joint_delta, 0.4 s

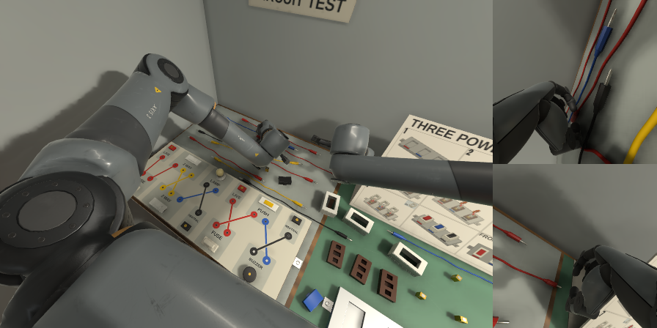R joints 91 44 -106 106 53 -80 112, 606 -92 885, -4 -19 -98, 92 -38 3, 10, tips 17 28 107, 26 64 109, 6 44 75, -13 40 67. L joints 82 49 -119 95 26 -74 90, 658 260 825, 11 64 -76, -99 -2 -16, 9, tips 17 -28 107, 26 -64 108, 6 -44 75, -13 -40 67. Torso joints 640. Base. Head 28 52. Camera 131 35 1388, 53 29 -79, 47 -88 -1

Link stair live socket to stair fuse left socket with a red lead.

R500500500500501499500501t500500500i500499500m500500500r500500501 L500503500501501504497493t501495500i500506500m500500500r500500501 B500500500
